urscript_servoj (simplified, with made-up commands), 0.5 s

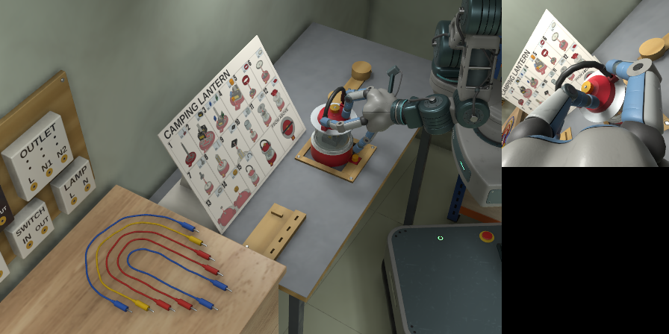R joints 47 -131 31 143 69 29 -85, 467 -39 164, 76 -53 -37, -30 22 -93, 85, tips 0 20 136, 59 0 158, 0 125 137, -60 0 158. Torso joints 573. Base. Camera 673 1286 1370, 1 -68 -73, -100 2 -3
servoj([0.8179, -2.2808, 0.5334, 2.4875, 1.2055, 0.5061, -1.4863])
rq_move(119)
set_thumb([0.000, 0.020, 0.136])
set_index([0.059, 0.000, 0.158])
set_middle([0.000, 0.125, 0.137])
set_ring([-0.060, 0.000, 0.158])
set_torso([0.573])
set_base([0.000, 0.000, 0.0000])

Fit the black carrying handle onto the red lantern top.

servoj([0.8175, -2.2757, 0.5529, 2.4838, 1.1970, 0.4961, -1.4714])
rq_move(120)
set_index([0.045, 0.000, 0.157])
set_middle([0.000, 0.125, 0.136])
set_ring([-0.045, 0.000, 0.157])
set_base([0.000, 0.000, -0.0005])
